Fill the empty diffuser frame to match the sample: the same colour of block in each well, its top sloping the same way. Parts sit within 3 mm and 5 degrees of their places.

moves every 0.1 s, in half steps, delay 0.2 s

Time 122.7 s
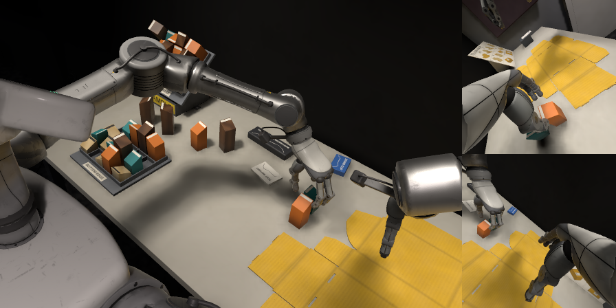C540 R583646370500600500560500580104t509490633i525612635m506613635r489613631e575611264 L557685426500600500429500570051t513483634i526415635m507415636r489456571e456612448

L496544499t501496500i500505500m500506500
L496528499t500497500i500505500m500506500
Lt500497500i500505500m500506500
L497500499t500497500i500505500m500506499
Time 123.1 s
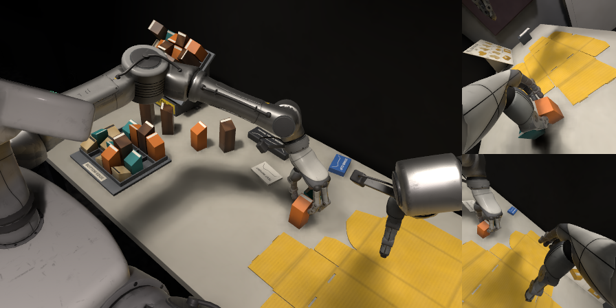C540 R583646370500600500560500580104t509490633i525612635m506613635r489613631e575611264 L556694426501600500429500570039t514478634i526422635m507423636r489456571e456618449

Lt500501500i500505500m500500499
Lt500495499i500502499m500504498
Lt502480496i499508498m500509497r500500497
L492490501t503467491i498513496m499515495
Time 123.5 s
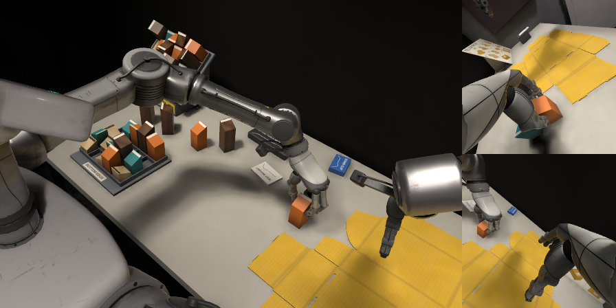C540 R582646369500600500560500580104t509490633i525612635m506613635r489613631e575611264 L557695426501600500429500570036t514478634i526427636m507426635r489456571e457618449

L485476505t504464488i498516495m499517494r500500497e495482504
L463460515t504465488i498518495m499519493r500500497
L434448529t503465488r500500497
L404442542t503466488r500500497e413452549
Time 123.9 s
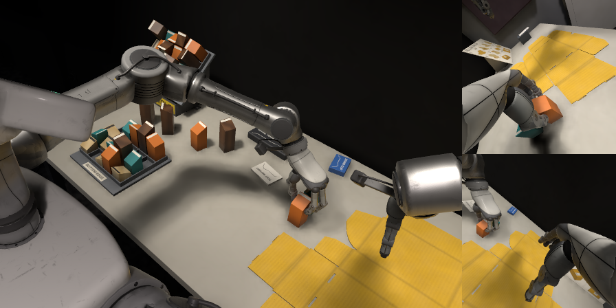C540 R583646370500600500560500580104t509490633i525612635m506613635r489613631e575611264 L555692427501600500429500570032t514475634i526426635m506427635r489456568e453614451

L387442552t503465488r500499497e397452550
L377448555499498503500t503465488r500499497e391462546
L376454558t503465488r500499497e387472539
L376458558t503465488r500499497e381474530
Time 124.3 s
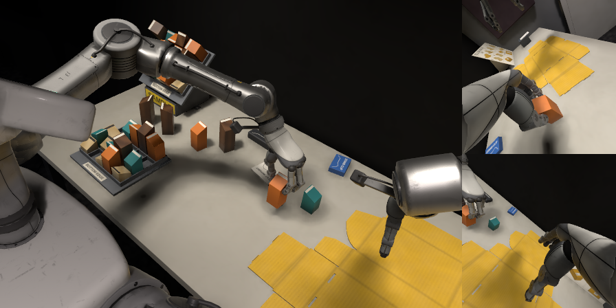C540 R582646370500600500560500580104t509490633i525612635m506613635r489613631e575611264 L535681436502600501429501570032t514475634i526427635m506427635r489456564e431603462

L374460556t503465488e379480523
L372462557t503465488r500499498e381486516
L372466559t503465488e382490507
L370468560t503465488e386492499
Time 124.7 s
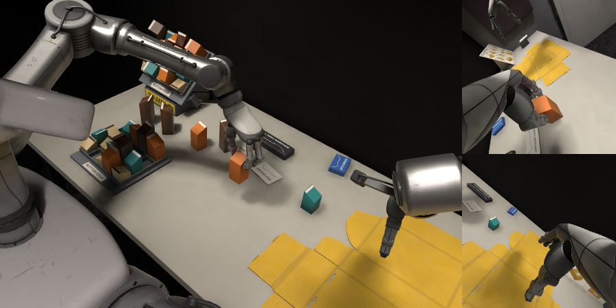C540 R582646370500600500560500580104t509490633i525612635m506613635r489613631e575610264 L509672449501600501428500569032t514475634i526427635m506427635r489454561e405597467

L370470560499500503500t503465488e387496492
L370470560t503465488e391496485
L370474560t503465488e395498479
L370478560499498503500t503465488e402500475
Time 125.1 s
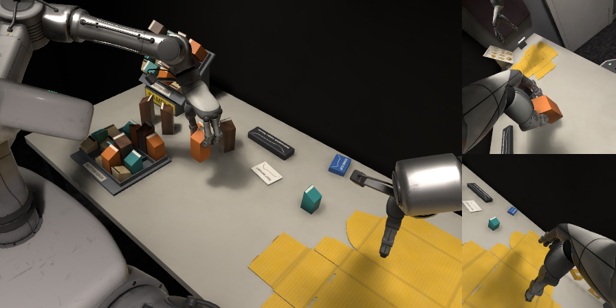C540 R582646370500600500560500580104t509490633i525612635m506613635r489613631e575611264 L482666461501600501428501569032t514475634i526427635m506427635r489454560e379595465

L370480560t503465488e409498470
L374484556t503465488e422500470
L383492553t503465488e436506474
L409504542t503465488e456510482
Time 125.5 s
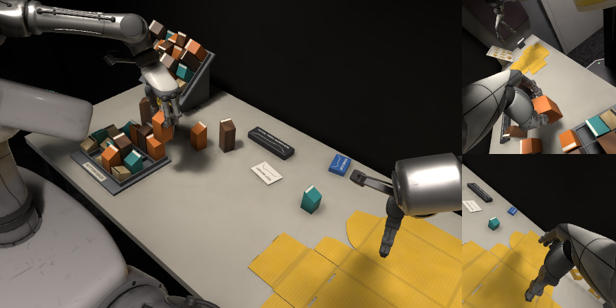C540 R582646370500600500560500580104t509490633i525612635m506613635r489613631e575611264 L455661474501600500427501568032t514475634i526427635m506427635r489454560e358595459

L441514527t503465487e478506491
L470514512501500502500t503465487
L489506504t503465487
Lt503465488
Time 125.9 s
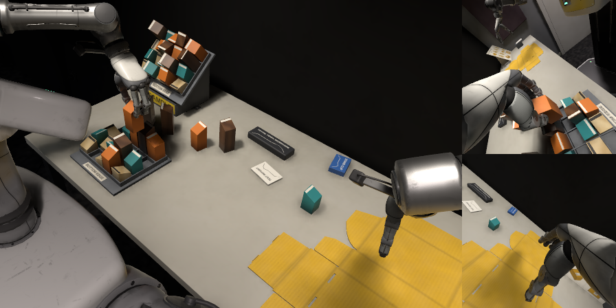C540 R582646370500600500560500580104t509490633i525612635m506613635r489613631e575611264 L439663482501600500427501569032t514475634i526427635m506427635r489454560e351596456

Lt503465488
Lt503465488
L499504498t503465488m500518493
L503510497t503465487
L503528497499502498500t503465487
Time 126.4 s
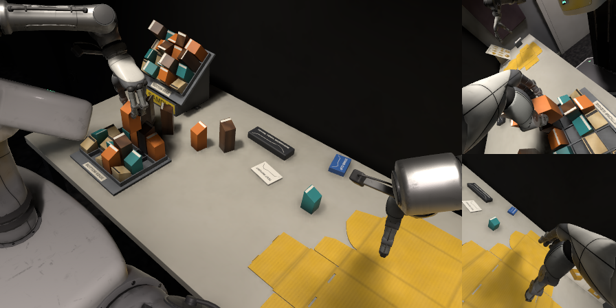C540 R582646370500600500560500580104t509490633i525612635m506613635r489613631e575611264 L438663482501600500427500568032t514475634i526427635m507427635r489454560e351596456

L501554497t503465488
L497574499t503465488m498518493
L497582499502500499500t503465488
L497574499t503465488e513524513
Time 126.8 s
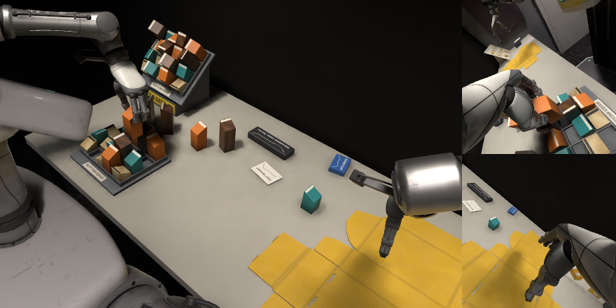C540 R582646370500600500560500580104t509490633i525612635m506613635r489613631e575611264 L439672482501600500428501569032t514475634i527427635m508427636r489454560e352600458

L499556496t503465488e514514510
L499538496t503465488e511514509
L499524498t503465488
L497516499t503465488i497518494
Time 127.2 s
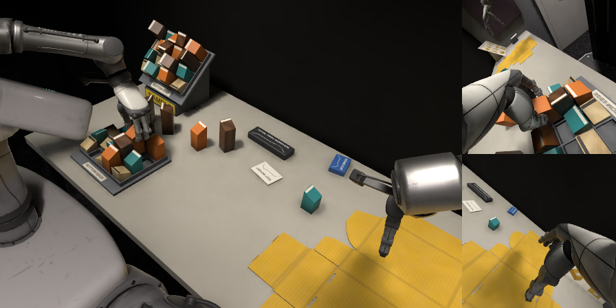C540 R582646370500600500560500580104t509490633i525612635m506613635r489613631e575611264 L439687482501600500428501569032t514475634i526427635m507427636r489454560e354604460

L497514499t503465488
L499514498t503465488
L499512498t503465488
Lt503465488
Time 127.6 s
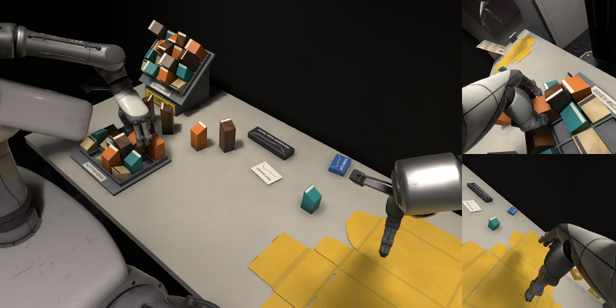C540 R582646370500600500560500580104t509490633i525612635m506613635r489613631e575611264 L439691482501600501428501569032t514475634i526427635m507427636r489454560e355606460

L497500499t503465488
Lt503465488
Lt503465488
Lt503465488
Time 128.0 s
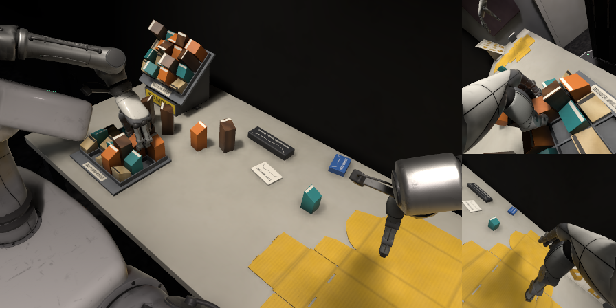C540 R582646370500600500560500580104t509490633i525612635m506613635r489613631e575611264 L439692482501600501428501569032t514475634i526427635m507427636r489454560e355607460

L499500498t501482496i499509498m500509497
L499502498t500500501i500501500m500501500
Lt500501500i500499500m500499500
hold
L498500501t500499499i500499500m500499500
Lt500500499i500499500m500499500
L499490498t499503500i500495500m500495500r500500501
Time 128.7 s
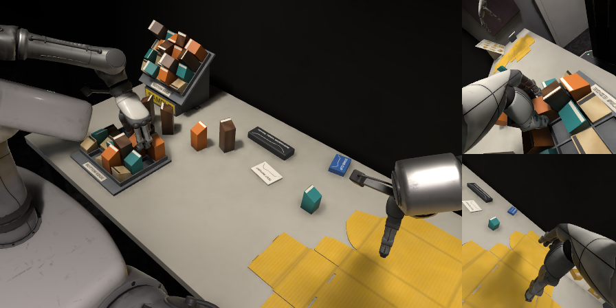C540 R582646370500600500560500580104t509490633i525612635m506613635r489613631e575611264 L439693482501600501428501569036t514478634i526425636m507425636r489454560e355607460

L499476498t499506500i500490500m500490500r500501502
L506456500500496500500t499506500m500491499r500502509
L518438504500488500500t499503500r500502509
L547432513500474500500r500502507e518472502
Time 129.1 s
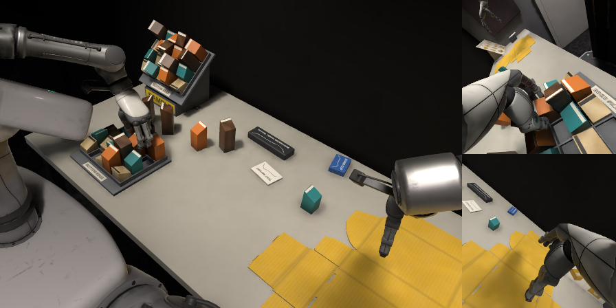C540 R582646370500600500560500580104t509490633i525612635m506613635r489613631e575611264 L439688482501600501427501568050t513483634i526417636m507417636r489455563e354605460

L584438522498456501500r500500503e540472512
L610450530498442501500t500499500r500500502e557476518
L620464535500434500500e566476519
L624472535502432499500e581472521
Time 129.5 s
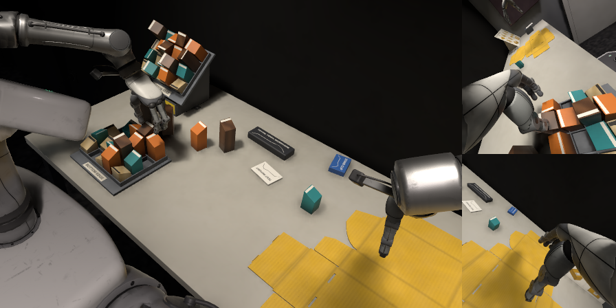C540 R582646370500600500560500580104t509490633i525612635m506613635r489613631e575611264 L455675486500600500410500544052t513484634i526415636m507415635r489456570e361599461

L626480535502430499500e594462516
L628490534501430497500e612456512
L629498536503430497500
L619512533503436497500
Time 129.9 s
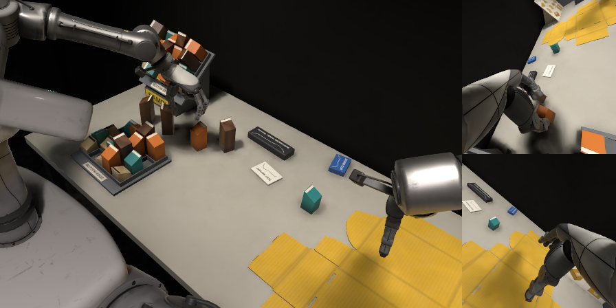C540 R582646370500600500560500580104t509490633i525612635m506613635r489613631e575611264 L482672494499600498400499495052t513483634i526415636m507415635r489456571e380592465

L607526529504442499500
L579534521504456499500
L543534513503476497500
L513526506503490497500
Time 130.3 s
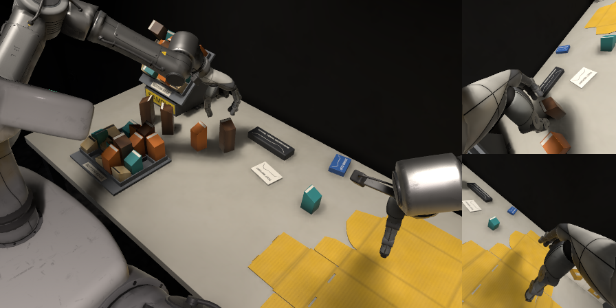C540 R583646370500600500560500580104t509490633i525612635m506613635r489613631e575610264 L505676500499600498411498455052t513483634i526415636m507415635r489456571e405589465

L501512502
hold
hold
hold
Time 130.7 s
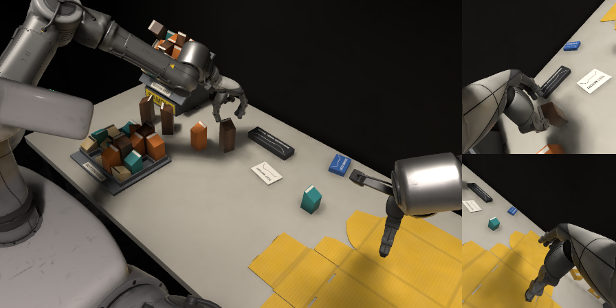C540 R582646370500600500560500580104t509490633i525612635m506613635r489613631e575610264 L507680501500600499413500451052t513483634i526415636m507415635r489456571e407592465

L496524499t501497500i500504500m500503500
L496546499502500499500t501495500i500506500m500504500
L496550501m500504500
L496536501t501496500i500506500m500504500
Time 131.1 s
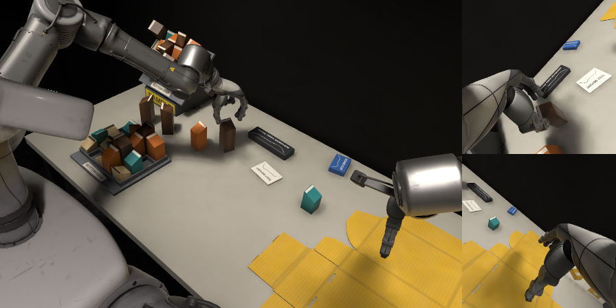C540 R582646369500600500560500580104t509490633i525612635m506613635r489613631e575610264 L507684501500600500413500451047t513481634i526418636m507417635r489456571e407596466

L496520499t501496500i500506500m500504500
Li500506500m500504500
Lt501496500i500506500m500504500
L497498499t500501500i499501499m500504500
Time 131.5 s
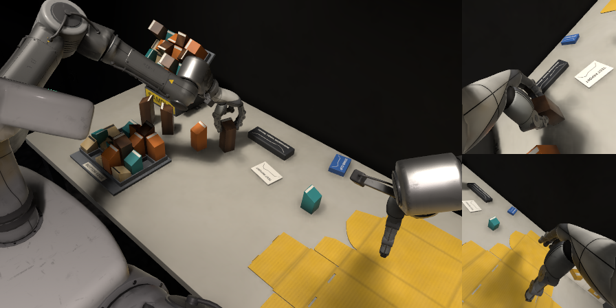C540 R582646370500600500560500580104t509490633i525612635m506613635r489613631e575610264 L507690501500600500413500451037t514477634i526425636m507422635r489456571e407600467

Lm500504500
L497496499m500504501e509494497
L497482499t500498500m500499500
L497460499t501484497i500506499m500505498r500500499
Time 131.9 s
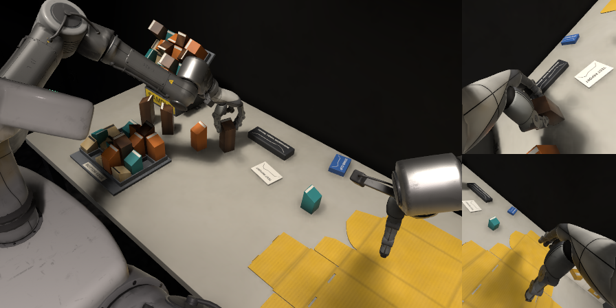C540 R582646370500600500560500580104t509490633i525612635m506613635r489613631e575610264 L507690501500600500413500451037t514479634i525426635m507426635r489456571e407600467

L494426500t503471492i499512497m499511495r500500497
L485400499t504464488i498517495m499517493
L456394501500496500500t503466489i498517495r500500497e459432480
L420406507500492500500t503467489i498519495m499518493r500500497e430438480
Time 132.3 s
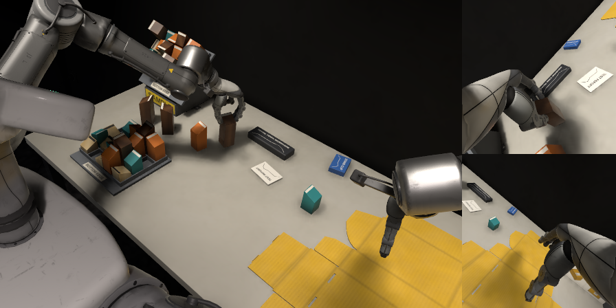C540 R583646370500600500560500580104t509490633i525612635m506613635r489613631e575611264 L506676502500600501413501451032t514474634i525426635m507426635r489456569e405590465

L386430514500488500500t503467489r500500497e404454480
L368452516498486501500t503466488i498518495r500500497
L357470516498486501500t503465488r500499497
L355484516499486503500t503465488r500499497
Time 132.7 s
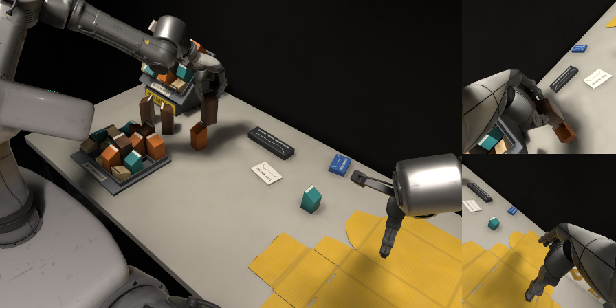C540 R582646370500600500560500580104t509490633i525612635m506613635r489613631e575611264 L485661504501600501417501444032t514475634i526427635m506427635r489456565e384580460

L355496514499486503500t503465488r500499497e390506468
L355504514499486503500t503465488e394510463
L355512516498484501500t503465488m500516494r500499498e390532462
L357520516498484501500t503465488
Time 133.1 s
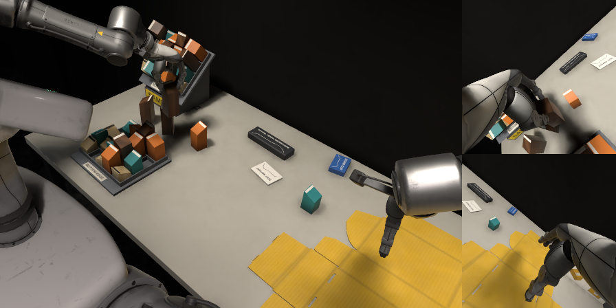C540 R582646370500600500560500580104t509490633i525612635m506613635r489613631e575611264 L455659508501600501423501436032t514475634i526427635m506427635r489455561e358582454

L365528515499486503500t503465488r500498499
L384534513501488502500t503465488
L422534508501492502500t503465488
L456528502t503465488
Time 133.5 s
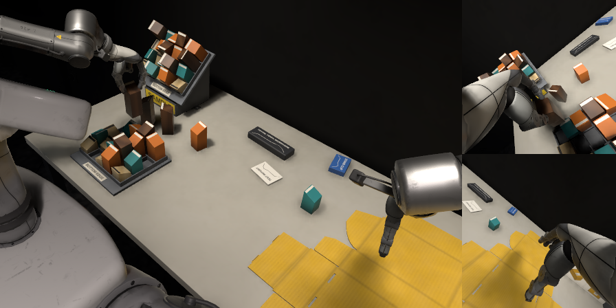C540 R582646370500600500560500580104t509490633i525612635m506613635r489613631e575611264 L427665511501600501430501428032t514475634i526428635m507427635r489453560e338590445

L483516500t503465488
L496504499t503465488
Lt503465488
Lt503465488
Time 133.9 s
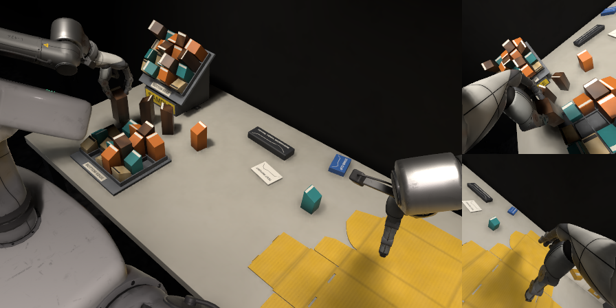C540 R582646370500600500560500580104t509490633i525612635m506613635r489613631e575611264 L422669512500600501431501427032t514475634i526428635m507427635r489453560e336591443

L499496496500498500500t503465488
L499490496499498498500t503465488
L497482499499496496500t503465488
L497482499496496495500t503465488
L497486497496494495500t503465488
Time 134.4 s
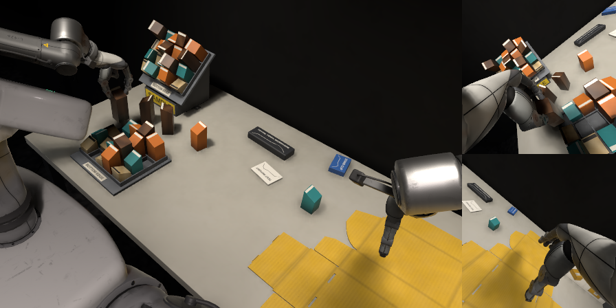C540 R582646370500600500560500580104t509490633i525612635m506613635r489613631e575611264 L422668512501600500432501427032t514475634i526428635m507427635r489453560e335591443

L497492497499496496500t503465488
Lt503465488
Lt503465488
Lt503465488
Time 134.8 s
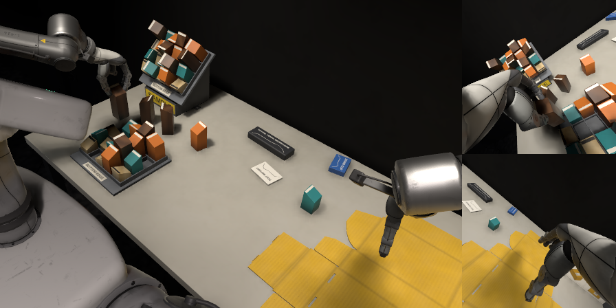C540 R582646370500600500560500580104t509490633i525612635m506613635r489613631e575611264 L421666512504600499434501425032t514475634i526428635m507427635r489453560e334591442

Lt503465488
L500502500t503465488
L502508499t503465488
L501524497500502500500t503465488i497518494
L499536498t503465488
L497546499t503465488
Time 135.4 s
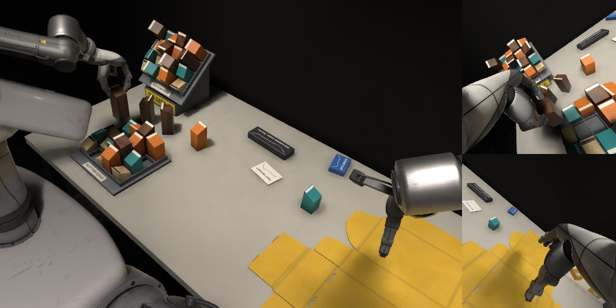C540 R582646370500600500560500580104t509490633i525612635m506613635r489613631e575611264 L422667512504600499434501425032t514475634i526428635m507427635r489453560e335592443

L499546498t503465488
L499538496t503465488
L499526496t503465488
L497518499t503465488
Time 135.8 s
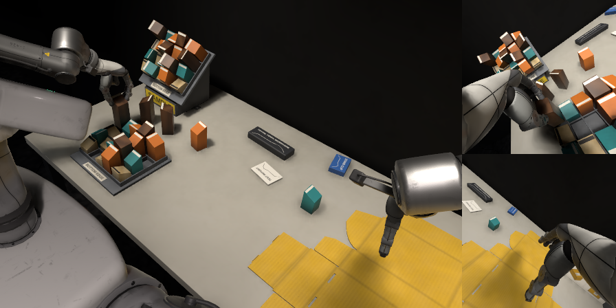C540 R582646370500600500560500580104t509490633i525612635m506613635r489613631e575611264 L422677512503600498434501425032t514475634i525427635m507427635r489453560e336594445

L499516498t503465488
L499516498t503465488
L499514498t503466488
L499512498t503466488
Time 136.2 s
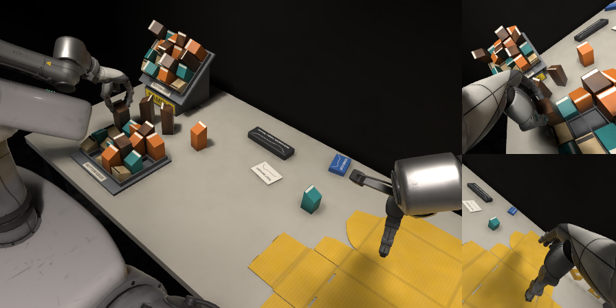C540 R582646370500600500560500580104t509490633i525612635m506613635r489613631e575611264 L422682512504600498434501425032t514475634i525427635m507427635r489453560e337595446

L499508498t503466488
Lt503466488
Lt503466488
Lt503466488
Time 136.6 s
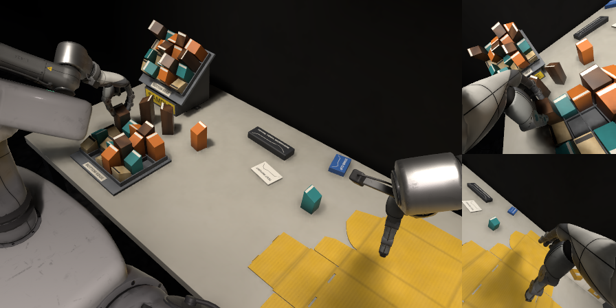C540 R582646370500600500560500580104t509490633i525612635m506613635r489613631e575611264 L422684512504600498434501425032t514475634i525427635m507427635r489453560e338596447

Lt503466488
L499500498t502474492i498514496m499513495
Lt500491498i499505499m500504499
L499500498t500501500i500499500m500499500
hold
Li500499500m500499500
L497498499t500500499i500499500m500499500
L499494498t500502500i500497500m500497500
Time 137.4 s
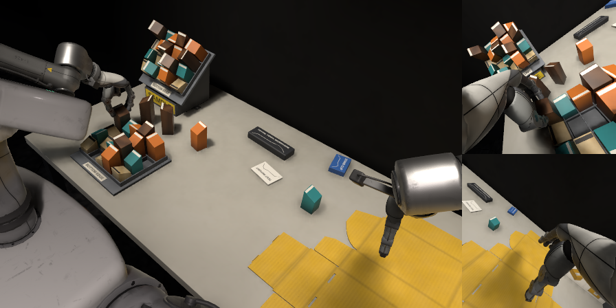C540 R582646370500600500560500580104t509490633i525612635m506613635r489613631e575611264 L422685512504600499434501425036t514478634i525426635m507425635r489453560e338596447

L502480499t499505500i500493500m500493500r500502503
L507462502500496500500t499507500i500491500m500491500r500503507
L529436509501490502500t499504500r500503507
L551416518501484504500r500501506
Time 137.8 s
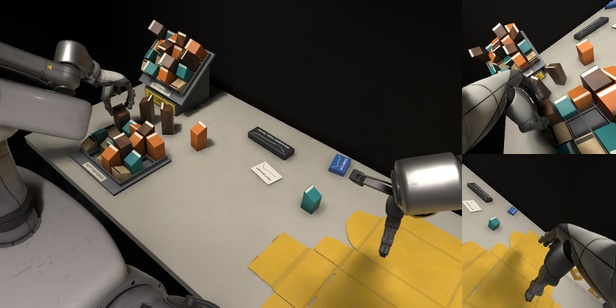C540 R582646370500600500560500580104t509490633i525612635m506613635r489613631e575611264 L422681512504600499435501424047t513482634i525419635m507418635r489455563e337595446

L568422525501480504500r500500505
L571442526501480504500t500499500
L553474520501484504500r500500502
L529500511503490503500
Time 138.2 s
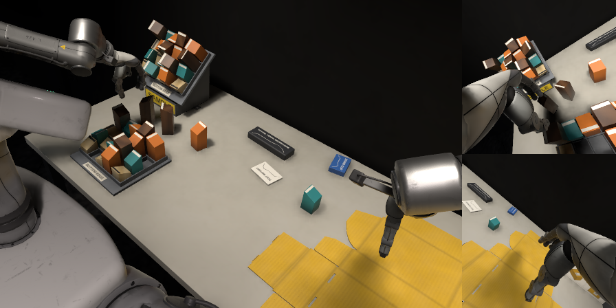C540 R582646370500600500560500580104t509490633i525612635m506613635r489613631e575611264 L435666517502600499445500416052t513484634i525416635m507415635r489456571e347591451

L511508502
hold
hold
hold
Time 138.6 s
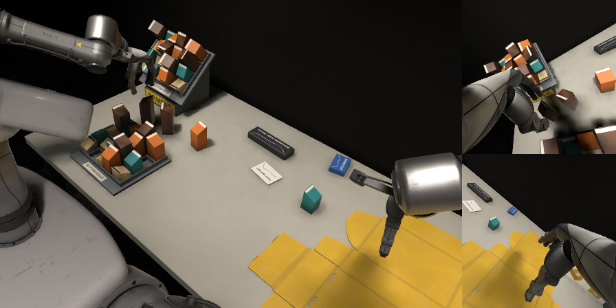C540 R582646370500600500560500580104t509490633i525612635m506613635r489613631e575611264 L439667519500600500449500414052t513483634i525416635m507415635r489456571e351591454

B499500500
B492503500
B480509500
L492494496499500498500 B466515500
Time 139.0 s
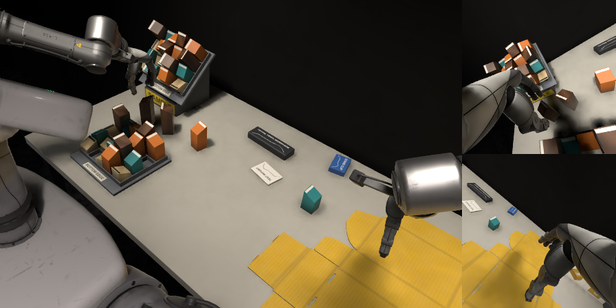C540 R582646369499600500560501580104t509490633i525612635m506613635r489613631e574611263 L439667519500600500449500414052t513483634i525416635m507415635r489456571e350591453

B455520500
B449523500
B448523500
B451521500
